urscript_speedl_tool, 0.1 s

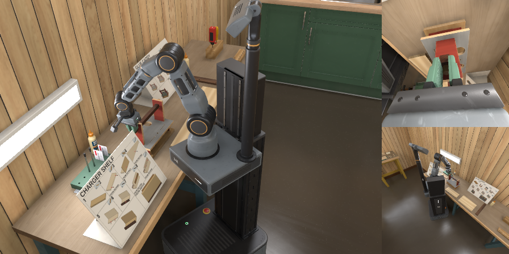R -333 1108 1443, 9 98 19, -90 -1 43, 15. Base. Camera 1305, -3 61 79, 100 5 0

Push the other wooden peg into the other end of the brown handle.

speedl(in_tool([-0.002, 0.000, -0.011, 0.00, 0.00, 0.00]), a=5)
rq_move(254)
set_base([0.000, 0.000, 0.00])
